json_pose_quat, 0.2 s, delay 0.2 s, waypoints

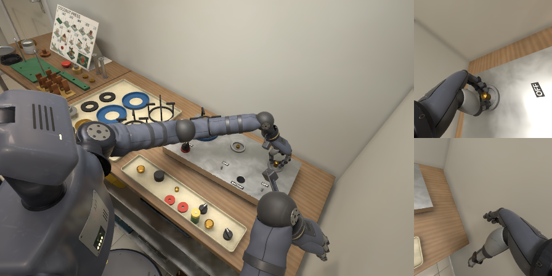R 607 -58 273, 0 0 -100, 100 0 0, 96, tips 15 -12 123, 21 106 124, 4 106 125, -13 107 122, -28 104 102. L 732 356 85, -1 0 -100, -97 26 1, 18, tips 15 -30 124, 24 -62 126, 6 -64 125, -10 -43 56, -22 -41 51. Base. Camera 323 -285 871, 10 70 -71, 99 -6 9
{"right": {"position": [0.607, -0.058, 0.273], "rotation": [0.000, -0.707, -0.707, 0.001], "gripper": 0.096, "thumb": [0.015, -0.012, 0.123], "index": [0.021, 0.106, 0.124], "middle": [0.004, 0.106, 0.125], "ring": [-0.013, 0.107, 0.122], "little": [-0.028, 0.104, 0.102]}, "left": {"position": [0.732, 0.356, 0.085], "rotation": [0.002, 0.609, -0.793, -0.002], "gripper": 0.018, "thumb": [0.015, -0.030, 0.124], "index": [0.024, -0.062, 0.126], "middle": [0.006, -0.064, 0.125], "ring": [-0.010, -0.043, 0.056], "little": [-0.022, -0.041, 0.051]}, "base": [0.000, 0.000, 0.000]}

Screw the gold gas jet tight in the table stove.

{"right": {"position": [0.608, -0.059, 0.273]}, "left": {"position": [0.733, 0.356, 0.086], "rotation": [0.003, 0.873, -0.488, 0.000], "gripper": 0.022, "thumb": [0.015, -0.028, 0.124], "index": [0.023, -0.065, 0.126], "middle": [0.006, -0.065, 0.125], "ring": [-0.010, -0.041, 0.064], "little": [-0.021, -0.039, 0.057]}, "base": [0.000, 0.000, -0.001]}
